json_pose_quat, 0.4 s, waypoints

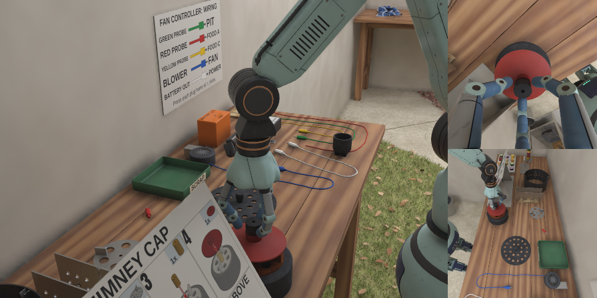R 316 218 136, 0 1 -100, -90 -43 -1, 39, tips 0 -27 146, 23 13 146, -24 14 147. Base. Camera 12 854 618, 45 -79 -42, -88 -48 -4
{"arm": {"position": [0.316, 0.218, 0.136], "rotation": [0.003, -0.847, 0.532, 0.000], "gripper": 0.039, "thumb": [0.000, -0.027, 0.146], "index": [0.023, 0.013, 0.146], "middle": [-0.024, 0.014, 0.147]}, "base": [0.000, 0.000, 0.000]}

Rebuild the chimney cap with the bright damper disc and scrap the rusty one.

{"arm": {"rotation": [0.003, -0.649, 0.761, -0.001], "gripper": 0.040, "thumb": [0.000, -0.028, 0.146], "index": [0.024, 0.014, 0.147]}}
